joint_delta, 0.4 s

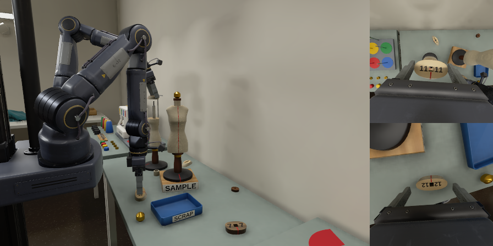R joints -31 56 -24 133 -16 -1 51, 299 -135 49, 0 0 -100, -31 -95 0, 110. L joints -35 13 -16 103 -24 53 22, 469 136 377, 34 -5 -94, -12 -99 0, 85. Torso joints 528. Base. Camera 71 -928 429, 47 87 -17, 88 -47 0

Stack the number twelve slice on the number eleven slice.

R519566502478505453498500 L507516495530488455515498 B500500500
